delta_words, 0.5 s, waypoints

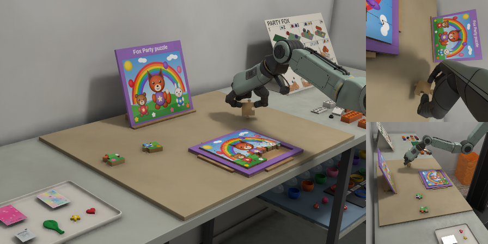R 241 533 1622, 18 82 55, -98 12 15, 21, tips 23 28 129, 23 83 130, 8 54 76, -14 51 67. Base. Camera 585, 2 35 94, 100 -6 0

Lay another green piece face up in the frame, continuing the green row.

R left 4 up 1 near 10 tipaway 14 ccw 16 tipright 3 close 15t501510496i502489496m500499501r500500500 B500500500
